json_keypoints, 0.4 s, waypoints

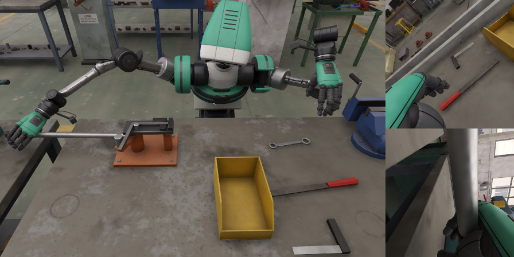R 558 -829 46, 22 -70 -68, 97 8 23, 23, tips 15 27 125, 21 65 125, 4 65 125, -12 66 122, -27 68 109. L 567 263 241, 1 0 -100, -100 0 -1, 96, tips 15 12 123, 21 -106 124, 4 -106 125, -13 -107 122, -28 -104 102. Camera 1270 -168 707, -77 1 -64, 1 100 0
{"right": {"points": [531.8, -745.2, 127.7, 537.5, -831.2, 41.5, 578.9, -827.6, 51.2], "thumb": [15.1, 27.4, 124.8], "index": [21.4, 65.1, 125.1], "middle": [4.2, 65.0, 125.3], "ring": [-12.5, 65.8, 121.8], "little": [-27.4, 67.7, 109.2]}, "left": {"points": [566.3, 263.7, 360.8, 509.0, 263.3, 240.5, 625.0, 263.6, 241.1], "thumb": [15.1, 12.0, 123.1], "index": [21.1, -105.7, 124.2], "middle": [4.0, -106.2, 125.3], "ring": [-12.5, -106.9, 121.5], "little": [-28.1, -104.4, 102.2]}}

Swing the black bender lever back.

{"right": {"points": [549.1, -740.4, 127.3, 555.3, -825.4, 41.7, 582.0, -824.5, 47.1], "thumb": [16.0, 35.7, 123.8], "index": [21.4, 64.3, 125.1], "middle": [4.2, 65.1, 125.3], "ring": [-12.4, 64.9, 121.7], "little": [-27.0, 67.0, 109.2]}, "left": {"points": [568.0, 263.6, 360.0, 510.0, 263.5, 240.0, 626.0, 263.6, 240.0]}}
